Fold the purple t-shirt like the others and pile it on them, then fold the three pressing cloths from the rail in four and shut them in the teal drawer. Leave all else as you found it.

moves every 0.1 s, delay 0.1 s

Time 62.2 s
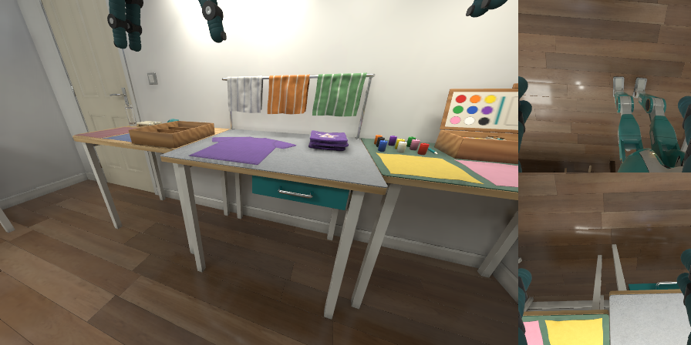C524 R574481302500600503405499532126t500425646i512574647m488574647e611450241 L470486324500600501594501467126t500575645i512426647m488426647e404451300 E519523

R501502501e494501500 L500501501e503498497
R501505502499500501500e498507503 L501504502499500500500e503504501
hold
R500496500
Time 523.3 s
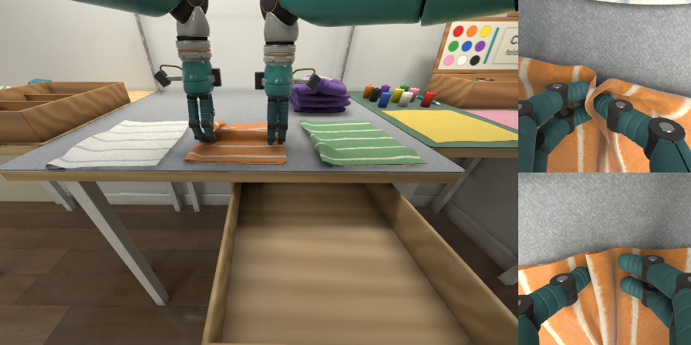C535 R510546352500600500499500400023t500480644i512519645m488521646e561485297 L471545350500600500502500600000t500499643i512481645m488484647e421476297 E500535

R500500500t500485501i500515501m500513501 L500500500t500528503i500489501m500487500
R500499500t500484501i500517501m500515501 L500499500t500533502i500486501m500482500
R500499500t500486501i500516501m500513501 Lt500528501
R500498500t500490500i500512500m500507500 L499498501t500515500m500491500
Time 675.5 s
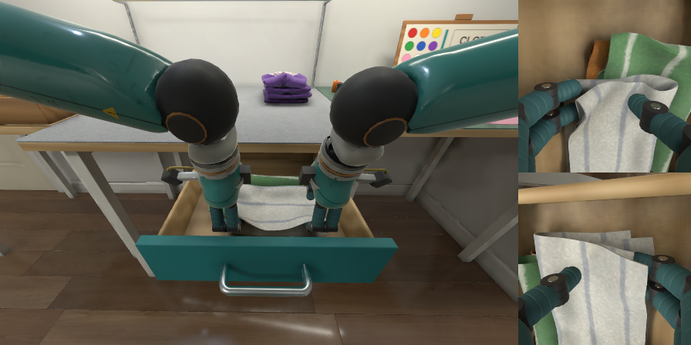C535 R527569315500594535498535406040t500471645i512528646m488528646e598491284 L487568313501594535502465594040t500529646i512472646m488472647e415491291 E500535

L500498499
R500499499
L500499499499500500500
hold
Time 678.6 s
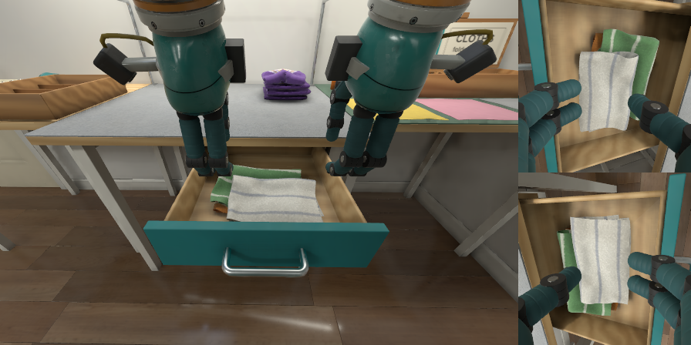C535 R527531307500593537499537407040t500471645i512528646m488528646e602471287 L487532307500593537502463593040t500529646i512472646m488472647e413470295 E500535

B463500501
B479500500
hold
hold
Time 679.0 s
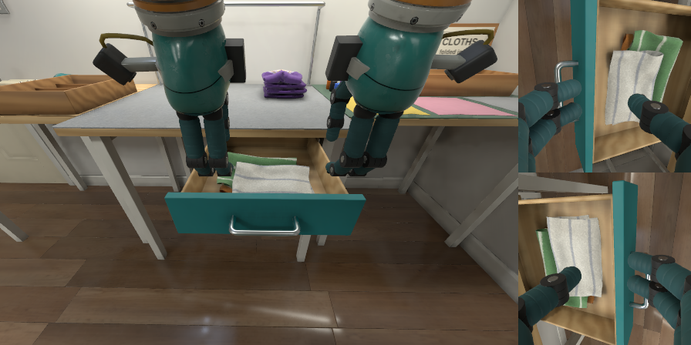C535 R527531307500593538499538407040t500471645i512528646m488528646e602471288 L487532307500593538502462593040t500529646i512472646m488472647e413471296 E500535

hold
hold
hold
hold
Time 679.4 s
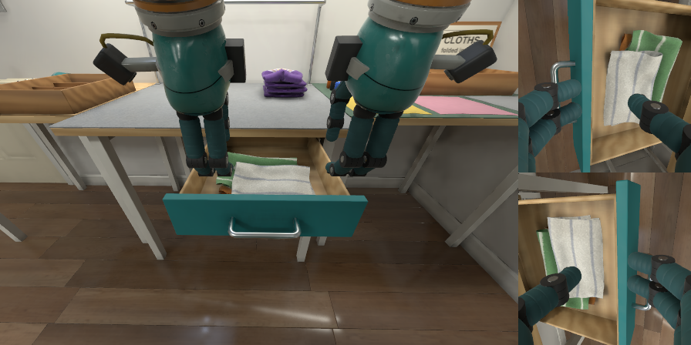C535 R527531307500593538499538407040t500471645i512528646m488528646e602471287 L487532307500593537502463593040t500529646i512472646m488472647e413470295 E500535

hold
R501506495t500504500i500496500m500496500
R502513489m500495500
R503517486t500504500i500496500
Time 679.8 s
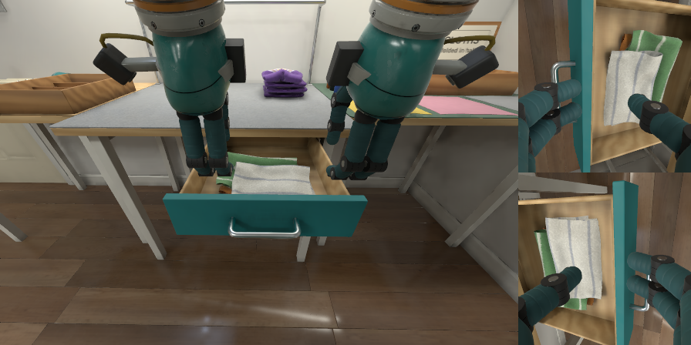C535 R528534305500593537499537407035t500473645i512526646m488525646e602472287 L487532307500593537502463593040t500529646i512472646m488472647e413470295 E500535

R503519487t500504500i500496500m500495500
R502521489501500500500t500504500i500496500m500495500
R502524490502501500500t500504500i500496500
R502529491505501500500t500504500i500496500m500495500
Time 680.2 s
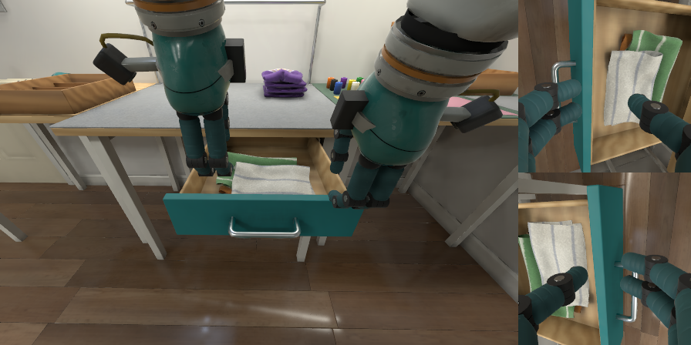C535 R529543300501592539498539408026t500478645i512521646m488520646e602479285 L487532307500593537502463593040t500529646i512472646m488472647e413470295 E500535

R502532492509500500500t500504500i500496500m500495500
R501533494510500500500t500504500i500496500m500495500
R501532495511500500500t500504500i500496500m500495500
R501529498511500500500t500504500i500496500m500495500
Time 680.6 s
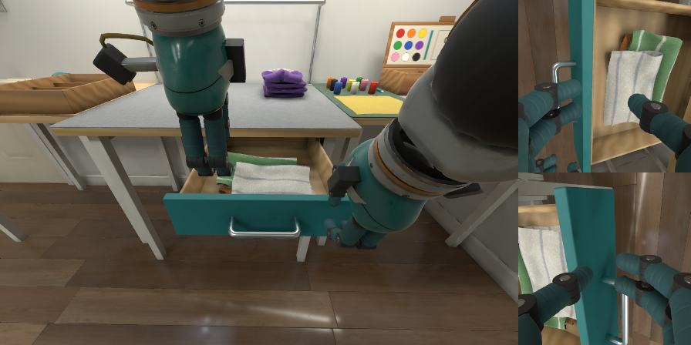C535 R530557297501586551498551414016t500482645i512517646m488515646e601492282 L487532307500593537502463593040t500529646i512472646m488472647e413470295 E500535

R501525500511500500500t500504500i500496500m500495500
R500520502511500500500t500504500i500496500m500495500
R499517503510500500500t500504500i500496500m500495500
R500515504509500500500t500504500i500496500m500495500
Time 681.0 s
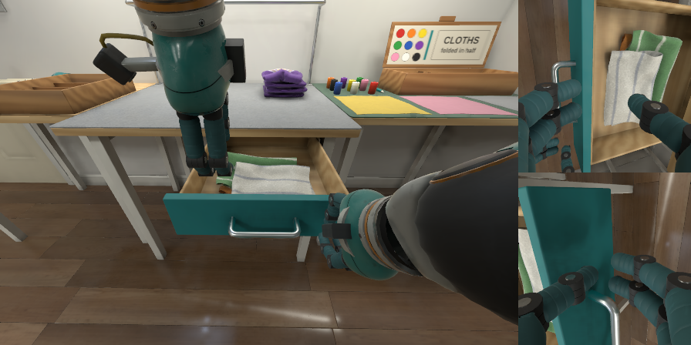C535 R530566298501577564498564423007t500487645i512513646m488509647e599501279 L487532307500593537502463593040t500529646i512472646m488472647e413470295 E500535

R500513505508500500500t500504500i500496500m500495500
R500510507507500499500t500504500i500496500m500496500
R500508509506499500500t500504500i500496500
R500505506504499500500t500504500i500496500
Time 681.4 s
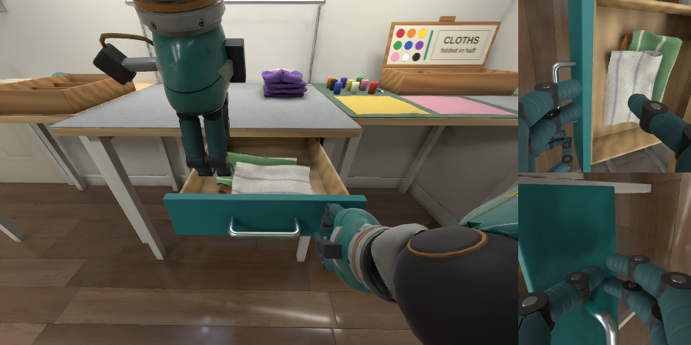C535 R529571301501569572499572431000t500492645i512508646m488505647e597505277 L487532307500593537502463593040t500529646i512472646m488472647e413470295 E500535

Rt500499500i500499500
Rt500506497i500495498m500494497
Rt500515492i500488495m500487494
Rt500524485i500482490m500481489
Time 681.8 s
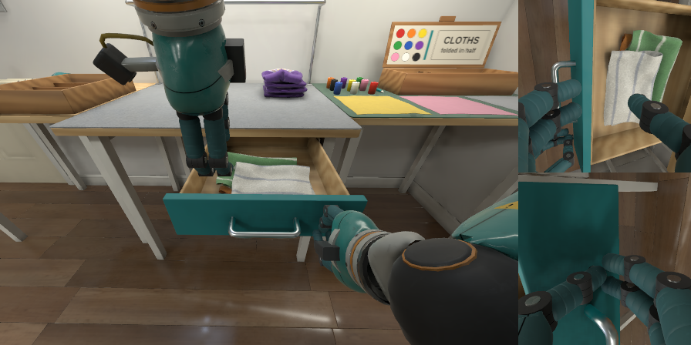C535 R530571302501568573499573432000t500495644i512504645m488502646e597505277 L487532307500593537502463593040t500529646i512472646m488472647e413470295 E500535

Rt500521487
Rt500514493i500490495m500488494
R501500501t500506497i500496498m500494497
Rt500500499i500501501m500499500
Rt500497501i500504502m500501501
